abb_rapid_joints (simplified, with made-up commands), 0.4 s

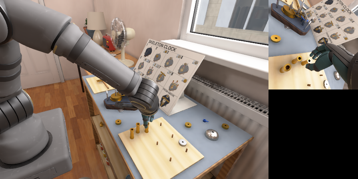R joints 56 22 30 112 38 40 -95, 459 -112 58, -1 0 -100, 79 61 -1, 26, tips 13 20 105, 20 58 105, 5 59 105. Torso joints 450. Base. Camera 220 -437 428, 42 76 -50, 88 -48 1
MoveAbsJ [56.1,21.8,29.5,112.1,37.5,39.9,-94.9], v10, fine, tool0;
g_MoveTo 25.6;
Set_thumb [12.6,20.3,105.0];
Set_index [20.0,58.5,105.3];
Set_middle [5.2,58.6,105.4];
Set_torso [449.5];
Set_base [0.0,0.0,0.0];

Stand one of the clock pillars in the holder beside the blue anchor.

MoveAbsJ [56.1,24.1,29.7,112.8,38.1,37.4,-96.9], v40, fine, tool0;
g_MoveTo 26.1;
Set_thumb [12.8,20.1,104.9];
Set_index [20.0,58.3,105.3];
Set_middle [5.2,58.4,105.3];
